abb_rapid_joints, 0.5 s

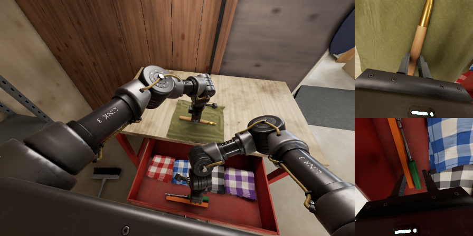R joints 67 -1 -120 108 -68 -26 106, 265 -42 728, -9 -1 -100, 99 6 -9, 43. L joints 86 -14 -125 43 -59 14 62, 634 0 839, 13 0 -99, -99 3 -13, 22. Torso joints 767. Base. Camera 125 14 1458, 63 12 -77, 18 -98 0
T_ROB_R: MoveAbsJ [66.6,-0.8,-119.8,108.4,-67.6,-26.2,105.6], vmax, fine, tool0;
T_ROB_R: g_MoveTo 43.3;
T_ROB_L: MoveAbsJ [85.6,-13.8,-124.6,43.0,-59.4,14.0,62.3], vmax, fine, tool0;
T_ROB_L: g_MoveTo 22.2;
Set_torso [767.2];
Set_base [0.0,0.0,0.0];

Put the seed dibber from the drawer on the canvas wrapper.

T_ROB_R: MoveAbsJ [66.7,-0.8,-119.8,108.4,-67.6,-26.2,105.7], vmax, fine, tool0;
T_ROB_L: MoveAbsJ [85.5,-13.7,-124.5,43.2,-59.4,13.8,62.5], vmax, fine, tool0;
T_ROB_L: g_MoveTo 37.2;
Set_base [0.1,0.0,0.0];
